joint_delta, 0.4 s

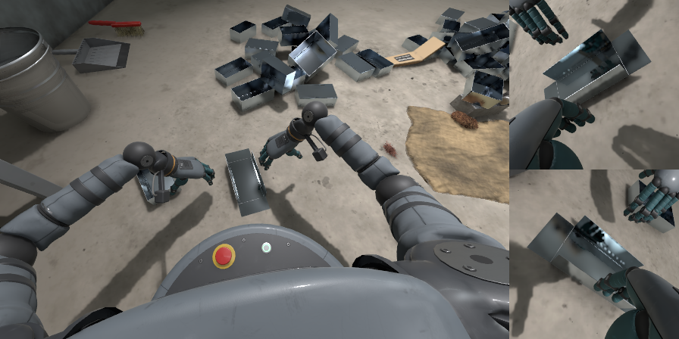R joints 37 35 -39 87 67 -83 -64, 441 -163 96, 10 -22 -97, -2 97 -22, 96, tips 15 -20 119, 21 104 125, 4 106 125, -12 104 121, -28 104 103. L joints 45 48 -64 101 70 -63 -30, 403 141 89, -1 22 -98, -28 94 21, 96, tips 15 20 119, 21 -102 125, 4 -107 125, -12 -104 121, -28 -101 104. Torso joints 19. Head -10 60. Camera 118 -12 643, 49 -9 -87, -17 -98 0

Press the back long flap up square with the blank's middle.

R444463491598467590509483t500515505i500481500m500480500r500481500l501492504 L468596553452609573331483t500485505i500516500m500520500r500519500l501514505
